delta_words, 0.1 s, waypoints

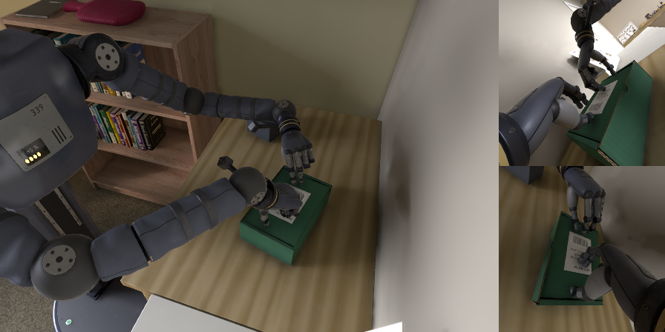R 62 634 454, -1 100 -1, 78 2 63, 51, tips 15 13 124, 24 80 125, 6 78 125, -10 40 66, -22 39 60. L 124 621 563, 20 72 -66, 2 67 74, 17, tips 21 -26 125, 24 -58 125, 6 -59 126, -10 -40 66, -22 -40 59. Base. Camera 1505, -1 71 70, 100 1 0

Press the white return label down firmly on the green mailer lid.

R right 2 down 14 near 2 tipnear 1 tipleft 2 open 6t500500500i500502500m500510502r500500500l500500500 L right 15 down 4 away 21 tipleft 1 open 20t503519501m500501500r500500500l500500500 B500500500
